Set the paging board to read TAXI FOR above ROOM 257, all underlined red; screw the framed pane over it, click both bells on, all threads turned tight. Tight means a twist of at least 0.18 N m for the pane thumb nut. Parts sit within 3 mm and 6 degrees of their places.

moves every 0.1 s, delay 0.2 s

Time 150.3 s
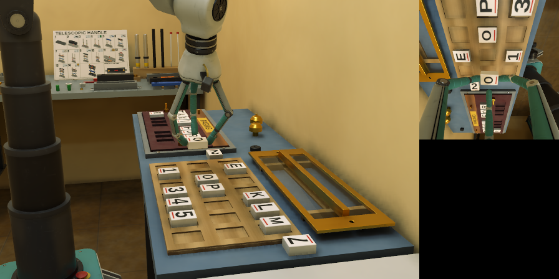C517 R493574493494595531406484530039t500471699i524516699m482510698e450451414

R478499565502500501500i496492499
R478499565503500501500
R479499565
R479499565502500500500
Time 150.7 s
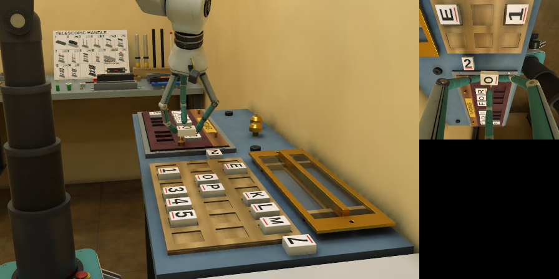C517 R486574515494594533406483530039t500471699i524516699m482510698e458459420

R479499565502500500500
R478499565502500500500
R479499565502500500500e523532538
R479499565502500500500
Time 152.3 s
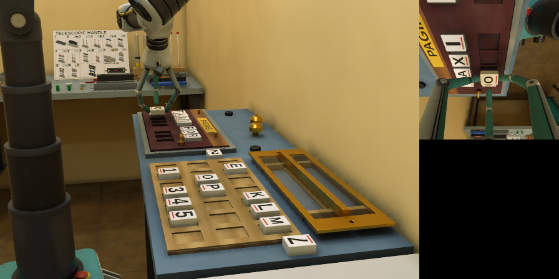C517 R461581590492591540407479529040t500471699i525515700m482510698e477500472

hold
hold
R499501499499499500500
R499502498
hold
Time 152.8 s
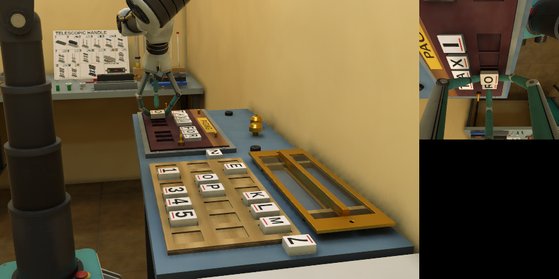C517 R461583590492591540406479529040t500471699i525515700m482510698e476501472

R499501499
R499502499
R499503499
R499504499
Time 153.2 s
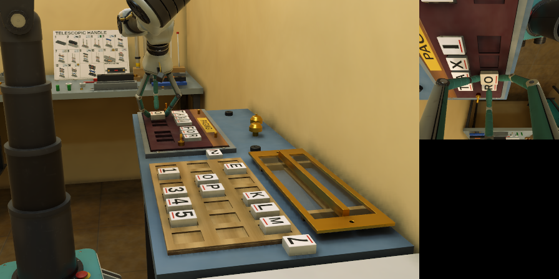C517 R461584590492591540406479528040t500471699i525515700m482510698e476501472

R499503500
R499502500
hold
hold
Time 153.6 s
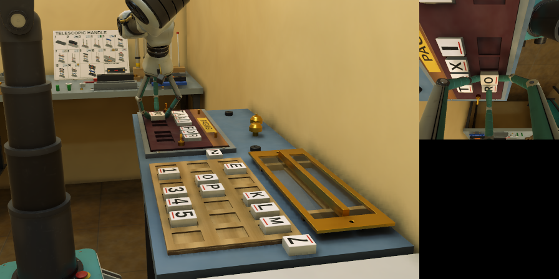C517 R462585590492591540406479528039t500471699i525516699m482510698e476501472

hold
hold
R498501501
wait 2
R498501502
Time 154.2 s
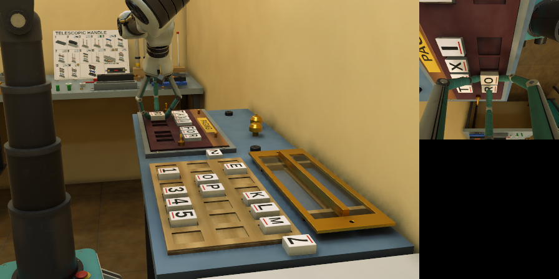C517 R462585590492591540406480528039t500472699i525516699m482510698e476501472

R498501503
hold
hold
Rt500503500i496494499
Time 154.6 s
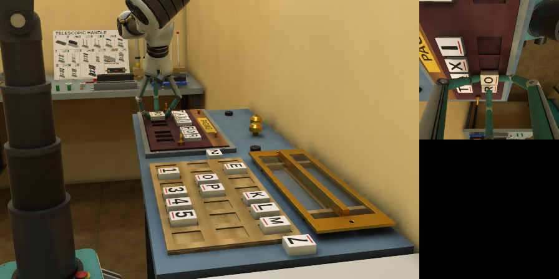C517 R462585590492592539406480528039t500472699i525516699m482510698e476501473

Rt500501500i499498500
Rt500499500i501500500
Rt500499500i501501500m499501500
Rt500498500i502501500m498501500
Rt500497500i503501500m497502500
